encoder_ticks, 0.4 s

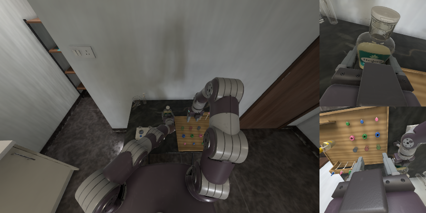R joints 15 25 26 94 0 34 165, 444 -295 232, 1 0 -100, 2 100 0, 56. L joints -41 101 8 32 61 -43 -37, 643 -144 65, 93 -3 -36, -3 -100 0, 79. Torso joints 765. Base. Head -6 49. Camera 21 -10 894, 66 -6 -75, -10 -100 0
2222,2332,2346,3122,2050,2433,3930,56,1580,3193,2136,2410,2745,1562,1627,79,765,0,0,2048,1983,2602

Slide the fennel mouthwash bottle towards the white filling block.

2222,2332,2346,3122,2050,2434,3930,56,1582,3188,2142,2412,2738,1563,1638,69,765,0,0,2048,1984,2602
